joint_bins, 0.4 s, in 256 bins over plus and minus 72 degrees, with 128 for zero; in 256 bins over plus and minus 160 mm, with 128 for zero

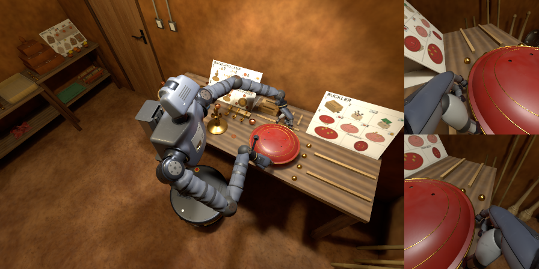R joints 51 8 -84 101 11 -84 115, 477 123 57, 10 44 -89, 95 -29 -4, 52, tips 9 1 124, 13 93 125, 6 44 72, -9 40 64, -21 39 58. L joints 53 63 -68 63 125 -52 -30, 565 415 55, -17 -45 -88, -96 28 4, 53, tips 8 -1 124, 13 -93 125, 6 -44 72, -9 -41 64, -22 -39 58. Torso joints 671. Base. Camera 405 -512 1165, -27 54 -80, 95 30 -12

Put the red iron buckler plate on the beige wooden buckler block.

126 128 127 126 126 131 129 140 128 128 128 128 128 128 128 128 128 128 128 128 128 128 128 126 126 129 125 129 129 125 141 128 128 128 128 128 128 128 128 128 128 128 128 128 128 128 128 128 128 128
